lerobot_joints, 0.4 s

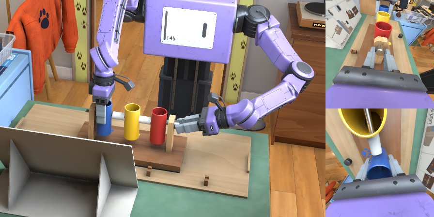R joints 141 -4 0 88 20 -61 110, 559 -221 127, 0 0 -100, 100 -5 0, 49. L joints 65 38 111 79 114 69 -94, 569 29 132, -5 -93 -37, -100 5 0, 27. Torso joints 768. Base. Camera 1998 94 1066, -85 -7 -52, -13 99 7
{"right_j1.pos": 140.7, "right_j2.pos": -3.8, "right_j3.pos": 0.4, "right_j4.pos": 88.5, "right_j5.pos": 20.2, "right_j6.pos": -61.0, "right_j7.pos": 109.6, "right_grip.pos": 52, "left_j1.pos": 64.5, "left_j2.pos": 38.0, "left_j3.pos": 111.0, "left_j4.pos": 79.3, "left_j5.pos": 114.3, "left_j6.pos": 68.9, "left_j7.pos": -93.8, "left_grip.pos": 29, "t1.pos": 767.6, "forward.pos": 0.0, "left.pos": 0.0, "turn_left.pos": 0.0}

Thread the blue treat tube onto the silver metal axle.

{"right_j1.pos": 140.7, "right_j2.pos": -3.5, "right_j3.pos": 0.1, "right_j4.pos": 88.6, "right_j5.pos": 20.1, "right_j6.pos": -61.0, "right_j7.pos": 109.3, "right_grip.pos": 47, "left_j1.pos": 64.6, "left_j2.pos": 38.1, "left_j3.pos": 111.0, "left_j4.pos": 79.3, "left_j5.pos": 114.2, "left_j6.pos": 69.0, "left_j7.pos": -93.8, "left_grip.pos": 18, "t1.pos": 767.7, "forward.pos": 0.0, "left.pos": 0.0, "turn_left.pos": 0.0}
